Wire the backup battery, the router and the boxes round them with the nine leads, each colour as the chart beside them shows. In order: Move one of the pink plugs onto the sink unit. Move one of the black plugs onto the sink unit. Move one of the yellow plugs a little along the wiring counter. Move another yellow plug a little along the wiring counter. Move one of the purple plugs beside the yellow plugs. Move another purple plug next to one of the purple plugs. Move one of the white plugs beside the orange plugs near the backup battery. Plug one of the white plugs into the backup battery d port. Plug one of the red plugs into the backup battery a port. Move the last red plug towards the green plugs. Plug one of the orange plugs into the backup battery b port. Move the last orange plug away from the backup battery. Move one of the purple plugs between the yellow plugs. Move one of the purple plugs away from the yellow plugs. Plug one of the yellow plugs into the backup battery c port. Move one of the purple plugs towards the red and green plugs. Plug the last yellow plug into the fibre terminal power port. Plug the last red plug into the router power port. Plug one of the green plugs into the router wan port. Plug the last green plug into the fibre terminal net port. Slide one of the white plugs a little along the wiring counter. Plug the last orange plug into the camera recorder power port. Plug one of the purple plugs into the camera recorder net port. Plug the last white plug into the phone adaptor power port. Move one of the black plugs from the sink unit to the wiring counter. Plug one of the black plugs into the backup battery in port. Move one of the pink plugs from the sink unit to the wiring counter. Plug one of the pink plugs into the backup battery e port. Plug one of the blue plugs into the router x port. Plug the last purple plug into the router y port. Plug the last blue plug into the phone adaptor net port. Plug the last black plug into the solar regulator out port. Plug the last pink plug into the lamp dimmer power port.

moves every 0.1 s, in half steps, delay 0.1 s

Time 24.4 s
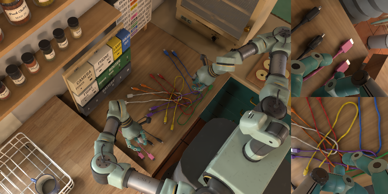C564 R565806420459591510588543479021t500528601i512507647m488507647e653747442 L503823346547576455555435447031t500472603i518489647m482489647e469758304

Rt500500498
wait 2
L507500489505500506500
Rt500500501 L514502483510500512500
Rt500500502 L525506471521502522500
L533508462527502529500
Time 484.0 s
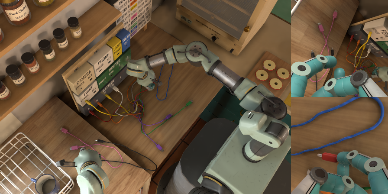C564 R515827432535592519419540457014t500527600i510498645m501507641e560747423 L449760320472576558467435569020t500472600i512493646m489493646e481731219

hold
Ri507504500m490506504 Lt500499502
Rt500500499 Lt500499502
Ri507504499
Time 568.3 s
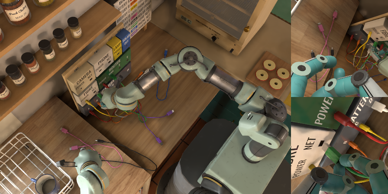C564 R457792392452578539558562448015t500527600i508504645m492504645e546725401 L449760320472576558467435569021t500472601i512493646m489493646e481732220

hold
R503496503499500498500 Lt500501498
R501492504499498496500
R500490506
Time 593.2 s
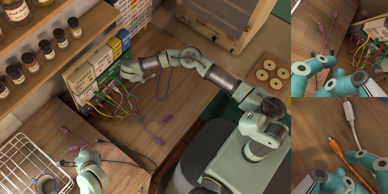C564 R498825445515590542471545415029t500529603i517510646m483510647e556745418 L449760320472576558467435569020t500473600i512493646m489493646e481732220

R522522536 Lt500499502
R514524520497494503500
R508520509 Lt500500498
R505514503 Lt500501497
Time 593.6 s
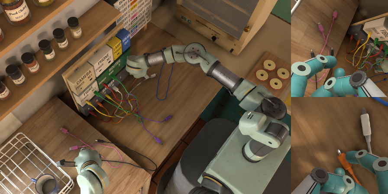C564 R500829451511591541476542413029t500529603i517510646m483510647e559748421 L449760320472576558467435569021t500472602i512493646m489493646e481732219

Lt500501498
hold
Ri499501501
Rm500502501 Lt500500501
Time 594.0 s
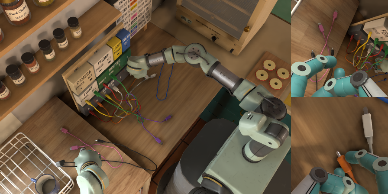C564 R500830451511591541476542412028t500529603i517509646m483509646e559748421 L449760320472576558467435569020t500472600i512493646m489493646e481732219

Ri499502502
Ri492497501m508497501 Lt500499502
Ri485493494m514493494 Lt500499502
Ri487494493
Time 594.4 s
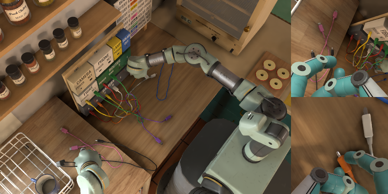C564 R500830451511591541476542412022t500529603i512506647m487507647e559748421 L449760320472576558467435569021t500472602i512493646m489493646e481732220

Ri490497494m509498495 Lt500500498
Ri491501496m509502496 Lt500501497
Lt500501498
hold
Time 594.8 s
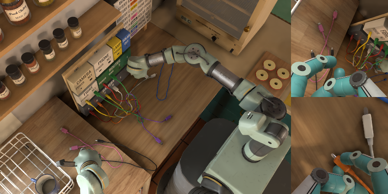C564 R500830451511591541476542412020t500529603i511504645m488506645e559748421 L449760320472576558467435569020t500472600i512493646m489493646e481732219

Rt500500499i491500496
Ri491499496m509499496 Lt500500501
hold
Lt500499502
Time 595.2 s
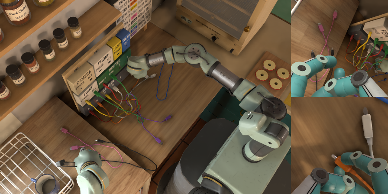C564 R500830451511591541476542412020t500529602i511504645m488507645e559748421 L449760320472576558467435569020t500472600i512493646m489493646e481732219

hold
hold
Lt500501498
hold
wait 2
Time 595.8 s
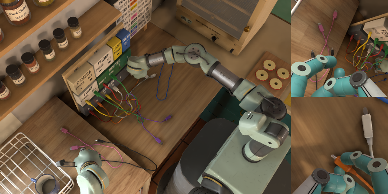C564 R500830451511591541476542412020t500529602i511504645m488507645e559748421 L449760320472576558467435569020t500473600i512493646m489493646e481732219

hold
hold
Lt500499501
Lt500499502
Lt500499502
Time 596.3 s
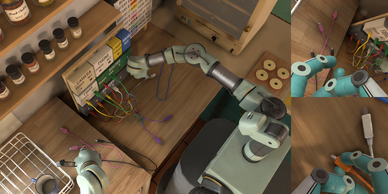C564 R500830451511591541476542412020t500529602i511504645m488507645e559748421 L449760320472576558467435569021t500472601i512493646m489493646e481732219

hold
Lt500501498
hold
hold
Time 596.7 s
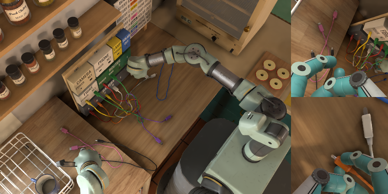C564 R500830451511591541476542412020t500529602i511504645m488507645e559748421 L449760320472576558467435569020t500472600i512493646m489493646e481732219

hold
hold
Lt500500501
Lt500499501
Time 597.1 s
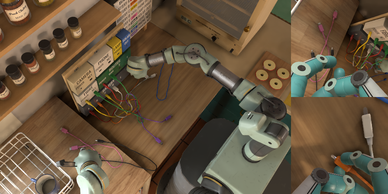C564 R500830451511591541476542412020t500529602i511504645m488507645e559748421 L449760320472576558467435569020t500473600i512493646m489493646e481732219

Lt500499502
Lt500499502
hold
R506494500 Lt500500498
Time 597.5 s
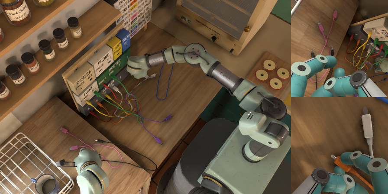C564 R500830451511591541476542412020t500529602i511504645m488507645e559748421 L449760320472576558467435569021t500472602i512493646m489493646e481732219

R511482504 Lt500501497
R521470509500502500500 Lt500501498
R533462517500506500500
R543464526500512500500
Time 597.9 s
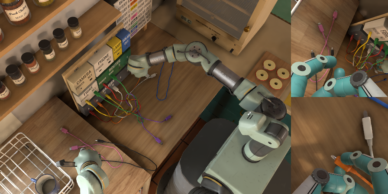C564 R503827452511591540475542413020t500529602i512504645m488507645e561746423 L449760320472576558467435569020t500472600i512493646m489493646e481732219

R552470537500518500500 Lt500500501
R555478540500522500500
R555482540502522499500 Lt500499502
R545486532502520499500 Lt500499502
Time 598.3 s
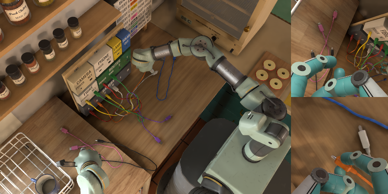C564 R510823458516591539466542416020t500529602i512504645m488507645e567742428 L449760320472576558467435569020t500472601i512493646m489493646e481732219

R531490521
Lt500500498
Lt500501497
Lt500501498
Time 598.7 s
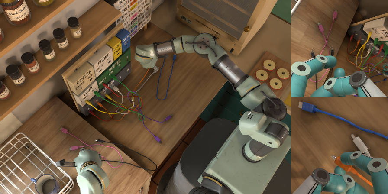C564 R514822460518590539462543418021t500529602i511504645m488508645e568742429 L449760320472576558467435569021t500472600i512493646m489493646e481732219

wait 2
Lt500500501
hold
Lt500499502
hold
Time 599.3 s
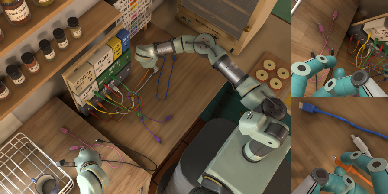C564 R514822461518590539462543418021t500529602i511504645m488508645e568742429 L449760320472576558467435569020t500472601i512493646m489493646e481732219

hold
Lt500501498
hold
hold
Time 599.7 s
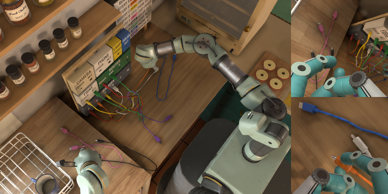C564 R514822460518590539462543418021t500529602i511504645m488508645e568742429 L449760320472576558467435569020t500472600i512493646m489493646e481732219

hold
hold
hold
Lt500499501
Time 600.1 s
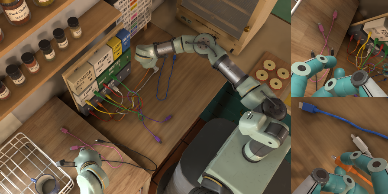C564 R514822460518590539462543418021t500529602i511504645m488508645e568742429 L449760320472576558467435569020t500473600i512493646m489493646e481732219

Lt500499502
Lt500499502
hold
Lt500501498
hold
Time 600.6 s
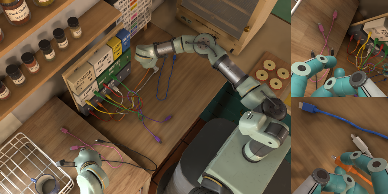C564 R514822460518590539462543418020t500529602i512504645m488508645e568742429 L449760320472576558467435569021t500472602i512493646m489493646e481732219

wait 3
Lt500500501
Lt500499501
Lt500499502
Lt500499502
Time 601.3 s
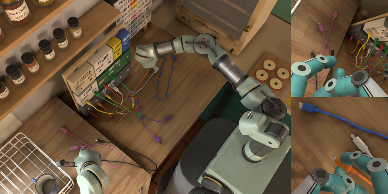C564 R514822460518590539462543418021t500529602i511504645m488508645e568742429 L449760320472576558467435569021t500472601i512493646m489493646e481732219

hold
Lt500501498
hold
hold
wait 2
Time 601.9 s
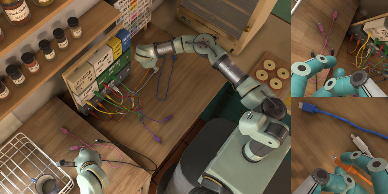C564 R514822460518590539462543418021t500529602i511504645m488508645e568742429 L449760320472576558467435569020t500473600i512493646m489493646e481732219

Lt500500501
Lt500499501
Lt500499502
Lt500499502
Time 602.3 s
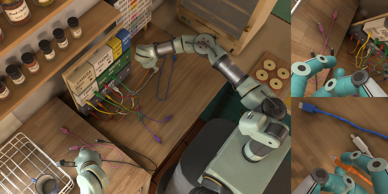C564 R514822460518590539462543418021t500529602i512504645m488508645e568742429 L449760320472576558467435569021t500472601i512493646m489493646e481732219

hold
Lt500500498
Lt500501497
Lt500501498
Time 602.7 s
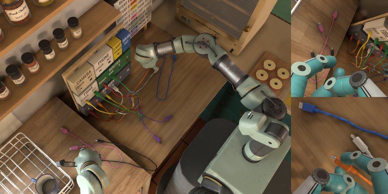C564 R514822460518590539462543418021t500529602i512504645m488508645e568742429 L449760320472576558467435569021t500472600i512493646m489493646e481732219

hold
hold
Lt500500501
hold
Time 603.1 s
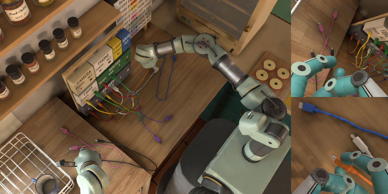C564 R514822460518590539462543418021t500529602i511504645m488508645e568742429 L449760320472576558467435569020t500472600i512493646m489493646e481732219

Lt500499502
Lt500499502
hold
Lt500500498
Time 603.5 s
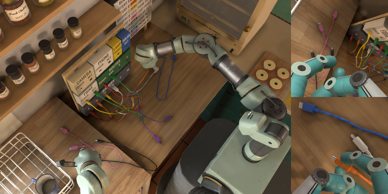C564 R514822460518590539462543418020t500529602i512504645m488508645e568742429 L449760320472576558467435569021t500471602i512493646m489493646e481732219

Lt500501497
Lt500501498
hold
hold
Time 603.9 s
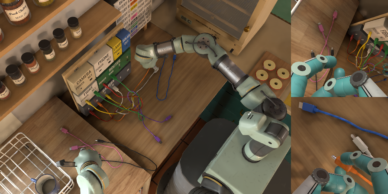C564 R514822460518590539462543418021t500529602i511504645m488508645e568742429 L449760320472576558467435569020t500472600i512493646m489493646e481732219

Lt500500501
hold
Lt500499502
hold
